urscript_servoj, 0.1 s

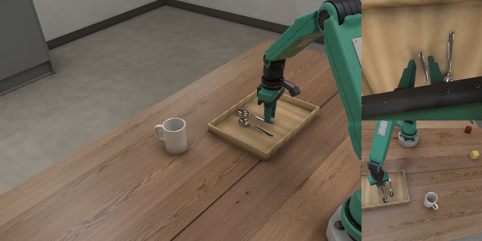R joints -15 39 95 46 -40, 485 128 32, 0 0 -100, -82 57 0, 26. Camera -502 373 749, 81 5 -58, 0 -100 -8
servoj([-0.2576, 0.6816, 1.6523, 0.8103, -0.7021])
rq_move(196)

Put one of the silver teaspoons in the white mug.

servoj([-0.2611, 0.6832, 1.6536, 0.8065, -0.7016])
